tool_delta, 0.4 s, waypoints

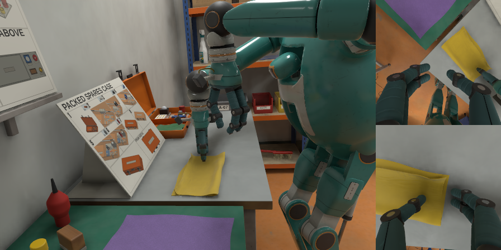R 16 379 890, -1 100 -2, 1 2 100, 48, tips 0 -33 145, 12 32 147, -12 32 147. L 73 213 658, 1 100 0, -55 1 83, 32, tips 0 25 145, 12 -24 147, -12 -24 147. Base. Camera 400, -3 30 95, 100 9 0

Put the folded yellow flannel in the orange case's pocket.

R500500506500500501501t500500500i500500500m500500500 L500500500500500500499t500500500i500500500m500500500
